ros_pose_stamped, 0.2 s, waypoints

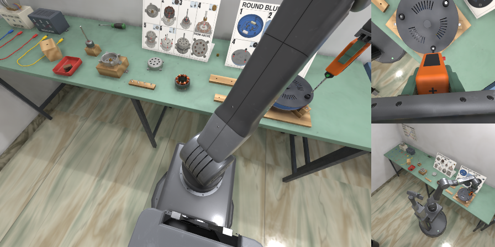R 462 -369 1107, 1 1 -100, 77 -64 -1, 42. Base. Camera -103 16 1432, 50 14 -86, 26 -97 0
pose: {position: {x: 0.4623, y: -0.3690, z: 1.1073}, orientation: {x: -0.906, y: -0.422, z: -0.005, w: 0.006}}
gripper: {position: 0.0419}
base: {forward: 0.0000, left: 0.0000, turn_left: 0.000}

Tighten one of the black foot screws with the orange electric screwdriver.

pose: {position: {x: 0.4626, y: -0.3686, z: 1.1086}, orientation: {x: -0.906, y: -0.422, z: -0.006, w: 0.005}}
gripper: {position: 0.0320}
base: {forward: 0.0000, left: -0.0001, turn_left: 0.000}
